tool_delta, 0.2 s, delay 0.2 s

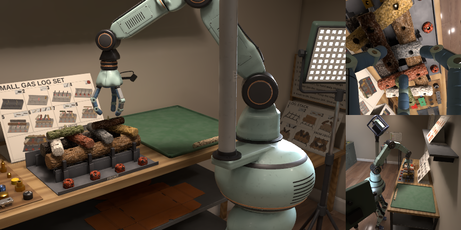R -213 432 1420, 2 100 -5, -14 -5 -99, 57, tips 0 -37 147, 32 19 147, -32 19 146. Base. Camera 636, 1 30 95, 100 -3 0

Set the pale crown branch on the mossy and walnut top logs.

R596426507496512576499t500500500i500500500m500501500
